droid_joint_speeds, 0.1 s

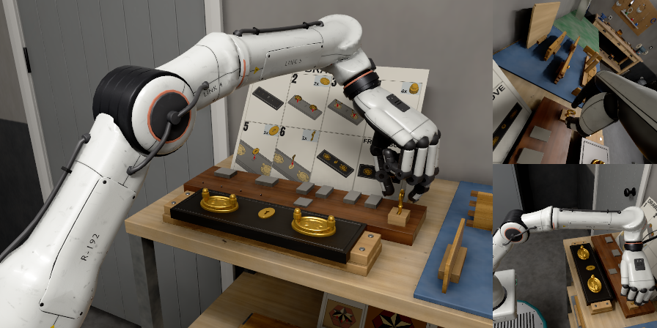R joints 14 34 58 -69 103 53, 686 -287 89, 0 0 -100, -12 -99 0, 12, tips 22 42 177, 22 90 178, 9 62 106, -14 57 94, -30 55 84. Torso joints 308. Base. Camera -158 -458 471, 80 47 -37, 50 -87 -3

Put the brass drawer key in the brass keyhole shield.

[0.00, 0.00, 0.04, 0.02, -0.04, 0.04, 0.91, 0.000, 0.000, 0.000, 0.000, 0.000, 0.000, 0.000, 0.000, 0.000, 0.000, 0.000, 0.000, 0.000, 0.000, 0.000, 0.000, 0.000, 0.000, 0.00]
